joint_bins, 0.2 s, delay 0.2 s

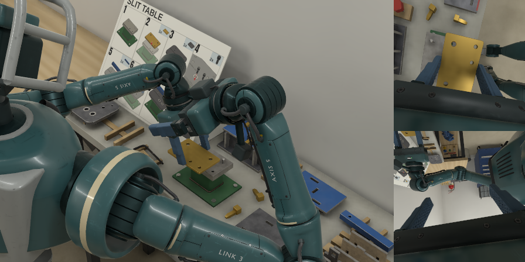R joints 39 61 22 133 -46 92 -11, 250 -204 406, 16 83 -53, -99 13 -10, 110. L joints 64 -1 -59 79 -111 95 -36, 445 -117 129, -9 -34 -94, -97 25 0, 68. Torso joints 424. Base. Camera -498 -694 1070, 67 40 -62, 52 -86 0

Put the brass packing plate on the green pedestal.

128 128 128 128 128 128 128 255 129 125 127 116 128 124 120 134 128 128 128 128
